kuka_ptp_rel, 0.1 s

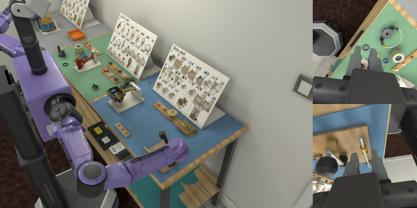R joints 112 99 57 101 -34 -100 113, 377 -437 52, -6 50 -86, -99 -12 0, 26. L joints 77 128 118 90 -30 -137 140, 167 696 256, 0 0 -100, 84 54 0, 17. Torso joints 716. Base. Camera -10 -1050 1043, 38 64 -67, 86 -51 0

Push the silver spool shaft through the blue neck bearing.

R: PTP_REL {A1 -0.22, A2 -0.19, A3 -0.55, A4 -0.26, A5 -0.32, A6 0.86, A7 -0.82}
